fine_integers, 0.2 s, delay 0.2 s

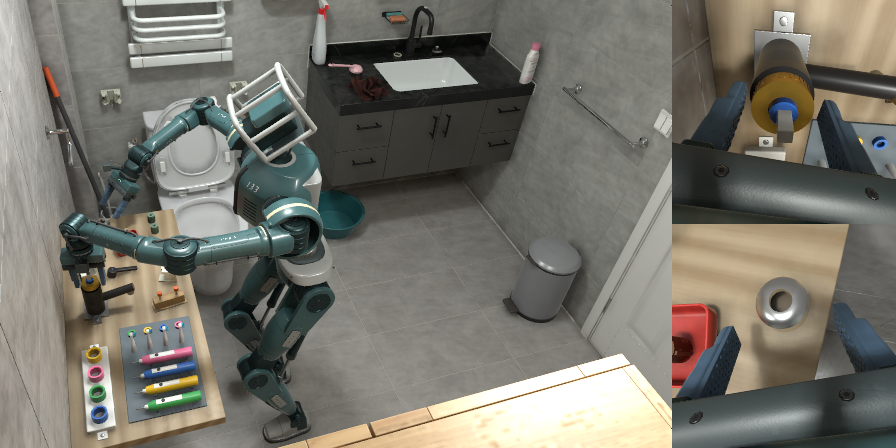R 526 -296 67, 58 26 -77, 41 -91 0, 79. L 602 91 123, -3 1 -100, -99 14 3, 60. Base. Camera 467 1479 1492, -30 -70 -65, -94 33 9
52640,-29644,6716,-27665,-6002,-9996,7852,60230,9148,12314,20520,-23600,-428,6028,0,0,0

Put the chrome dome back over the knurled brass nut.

52636,-29638,6748,-27663,-6006,-9999,7852,60238,9221,12357,26415,-16896,-431,2028,-12,6,0
